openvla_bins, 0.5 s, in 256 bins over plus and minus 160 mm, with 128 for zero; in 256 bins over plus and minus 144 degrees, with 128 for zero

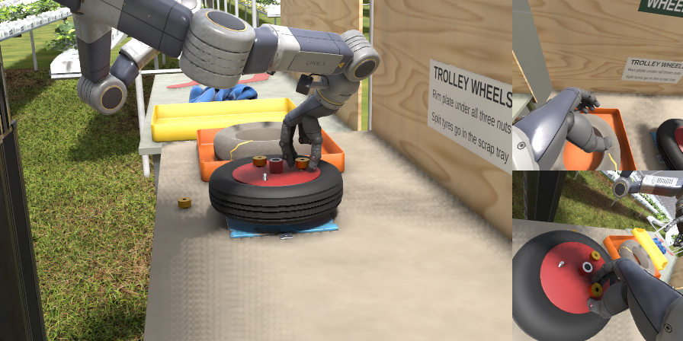R 90 -18 1249, 4 96 29, -69 -18 70, 31, tips 15 24 125, 24 69 125, 6 69 126, -10 40 66, -21 39 60. L 6 -250 1568, 32 87 -38, -92 20 -33, 65, tips 15 -7 124, 21 -87 125, 4 -87 126, -13 -87 122, -28 -89 109. Base. Camera 457, -3 -96 -29

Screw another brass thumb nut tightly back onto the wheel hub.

128 128 129 127 114 124 67 128 130 127 128 126 128 128 124 128 127 128 128 128 128 128 128 128 129 128 128 128 172 128 128 128 128 128 128 128 128 128 128 128 128 128 128 128 128 128 128
